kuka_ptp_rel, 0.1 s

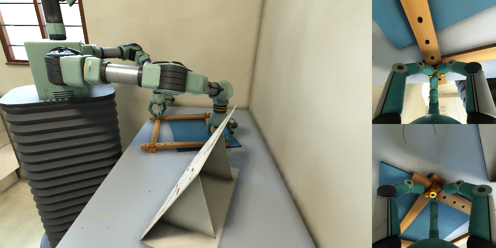R joints 88 35 -109 62 -106 85 19, 610 -315 40, 0 1 -100, -95 31 0, 42, tips 0 -29 133, 25 14 133, -25 14 132. L joints 92 26 -115 105 -117 79 -39, 459 110 29, -1 1 -100, -11 -99 -1, 10, tips 0 15 131, 8 -5 130, -12 -8 132. Torso joints 380. Base. Camera 131 -1026 500, 38 83 -41, 91 -40 1

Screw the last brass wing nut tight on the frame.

R: PTP_REL {A1 0.27, A2 -0.22, A3 -0.70, A4 -0.36, A5 0.74, A6 -0.15, A7 -13.09}
R: GRIP(42.9)
L: GRIP(0.1)
